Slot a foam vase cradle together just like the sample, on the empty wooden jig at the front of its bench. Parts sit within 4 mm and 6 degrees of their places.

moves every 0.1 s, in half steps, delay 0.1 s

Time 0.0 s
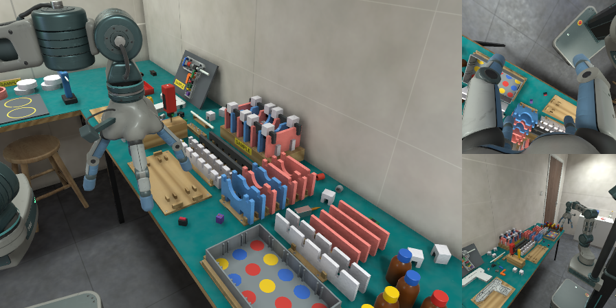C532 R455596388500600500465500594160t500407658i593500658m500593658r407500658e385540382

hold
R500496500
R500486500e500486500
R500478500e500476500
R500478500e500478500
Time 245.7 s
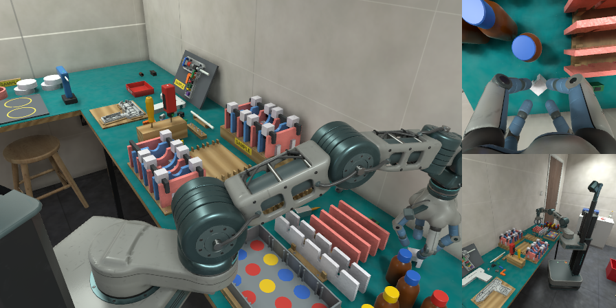C532 R617659402500600500530500595045t500468658i532500657m500532657r468500658e549581381

R500528500
R500516500
R500510500
R500504500
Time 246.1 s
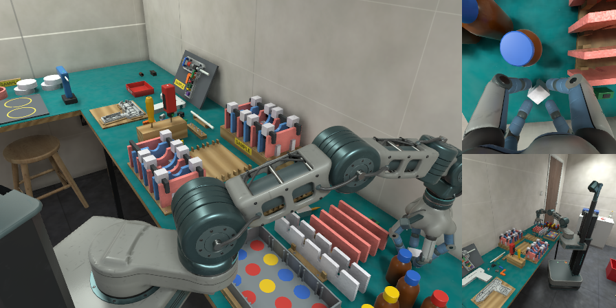C532 R617665402500600500530500595045t500468658i532500657m500532657r468500658e550583381

hold
hold
hold
Rt500505500i495500500m500495500r505500500
hold
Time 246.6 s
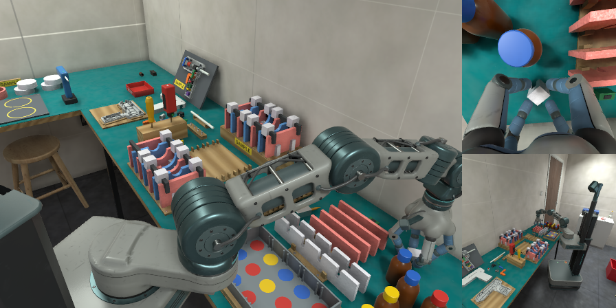C532 R617666402500600500530500595045t500468658i532500657m500532657r468500658e550583381

Rt500505500i495500500m500495500r506500500
Rt500501499i499500499m500498499r502500499
Rt500502499i498500499m500497499r503500499
Rt500502500i498500500m500498500r502500500
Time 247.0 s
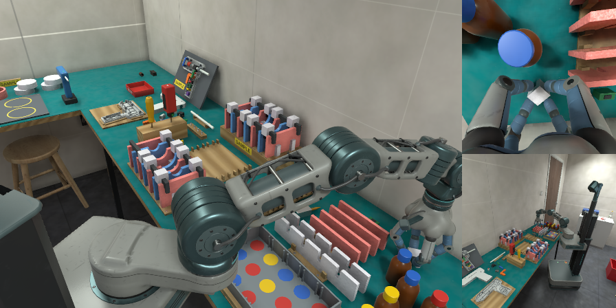C532 R617666402500600500530500595035t500473657i527500657m500527657r474500658e550583381

Rt500501500i498500500m500498500r502500500
Rm500499500
R500494500t500501500r502500499
R500470500i498500499
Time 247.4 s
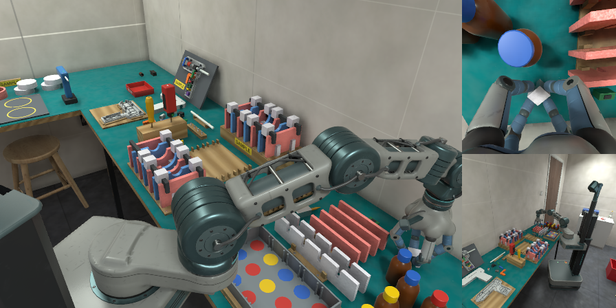C532 R617666402500600500530500595031t500474657i526500657m500525657r475500658e550583381

R497442503r502500499
R478422511500494500500e479458494
R455416524501490502500
R431428533501488502500
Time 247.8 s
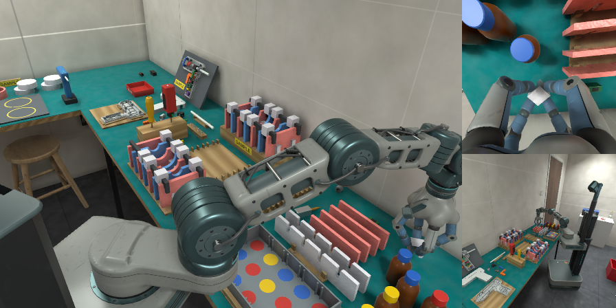C532 R615655403500600500528500596030t500475657i526500657m500525657r475500657e548578380

R415448544500488500500
R404466551500488500500
R400478552500488503500
R400486552500488503500
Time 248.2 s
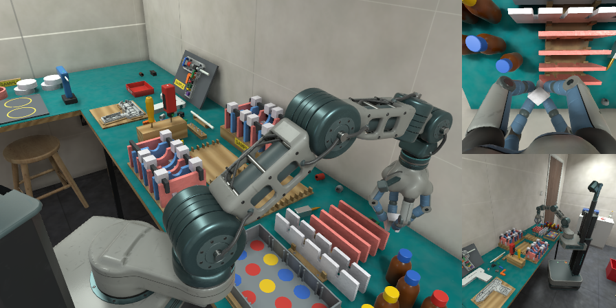C532 R599643412501600500520500598030t500475657i525500657m500525657r475500657e535563379

R400488552500488503500e444466502
R400488552500488500500e444472502
R400490552501486502500
R398492553500486503500
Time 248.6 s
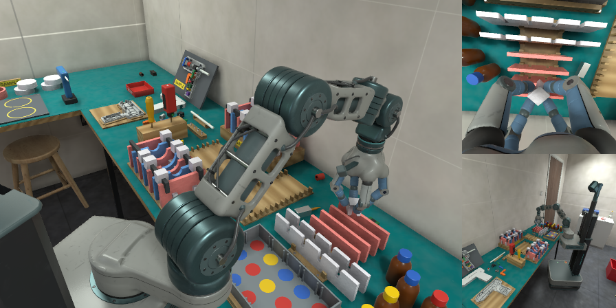C532 R577640423501600500511500599030t500475657i525500657m500525657r475500657e522554380

R400490552500488503500
R400490552500488500500
R400490552500488500500
R401490553500488503500
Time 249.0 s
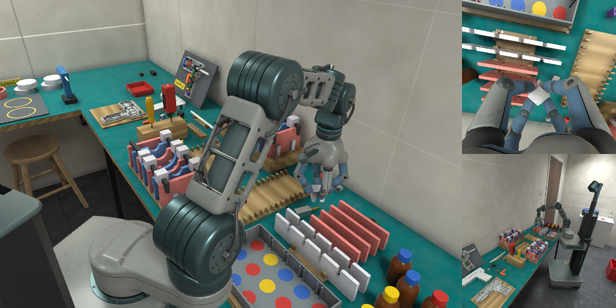C532 R556638434501600500502500600030t500475657i525500657m500525657r475500657e512548382

R401490553500488503500
R400490552500488503500e467494517
R400490552500488500500e466500515
R401490553500486500500
